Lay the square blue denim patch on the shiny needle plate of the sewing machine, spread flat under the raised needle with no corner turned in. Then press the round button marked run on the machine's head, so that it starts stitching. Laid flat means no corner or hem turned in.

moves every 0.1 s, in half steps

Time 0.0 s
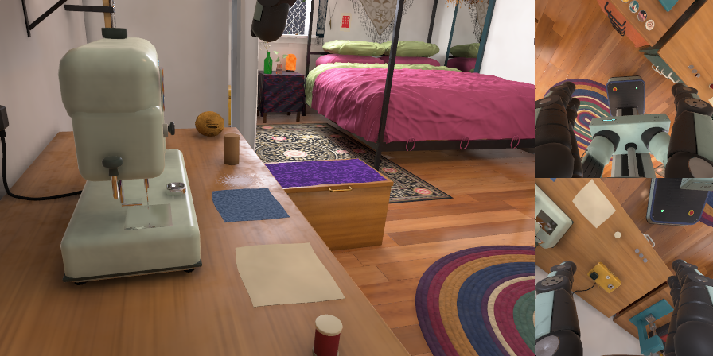C520 R519498321500600500586500449152t500408677i515590678m485590678e592422377 L608488235500600500414500550152t500592677i515409678m485409678e695427270

R503502501 L504502501
R501502504500504500500t500504500i500496500m500496500
R499504517500510500500t500507500i500493500m500493500
R501504527498514501500t500510500i500490500m500490500 L504504499
R499504534498518501500t500510500i500490500m500490500
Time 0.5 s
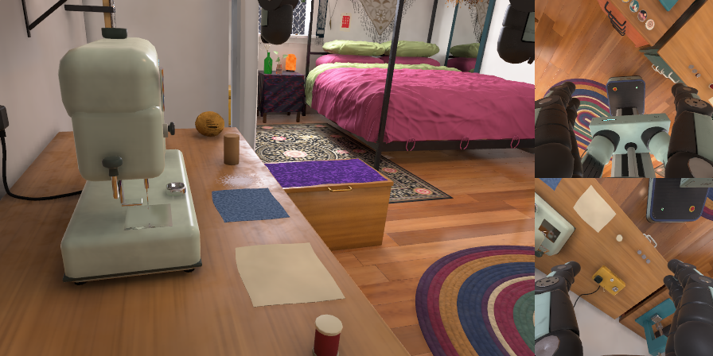C520 R519499326499600499582500443142t500417677i515581679m485581679e595421378 L608487235500600500413500550152t500592677i515409678m485409678e695427270

R497506537498520501500t500509500i500490500m500490500
R496508539498522501500t500507500i500490500m500490500
R495510544498524501500t500506499i500490499m500490499
R495510548499524503500t500506499i500490499m500490499
R495510550499526503500t500507500i500489500m500489500
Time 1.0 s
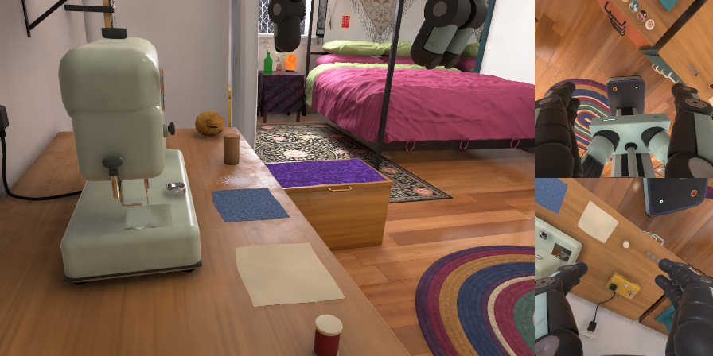C520 R516501338498600498568500427115t500428676i515566678m485566678e601420379 L608487235500600500414500550152t500592677i515409678m485409678e695427270

R494510552498528501500t500507500i500489500m500489500
R493510555498528501500t500508500i500488500m500488500
R492512558501530502500t500508500i500488500m500488500
R493514557499532503500t500509500i500488500m500488500
R492516559499532503500t500509500i500489500m500489500
